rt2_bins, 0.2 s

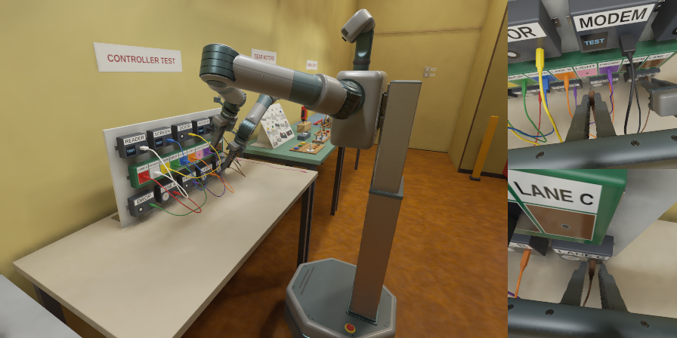R 679 67 77, 51 0 -86, 1 -100 0, 24. L 619 257 241, 50 0 -87, 0 -100 1, 10. Base. Camera -107 1194 564, 45 -82 -35, -88 -48 1

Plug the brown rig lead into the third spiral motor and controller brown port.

0 126 128 129 128 128 128 207 128 128 129 128 128 128 255 128 128 128
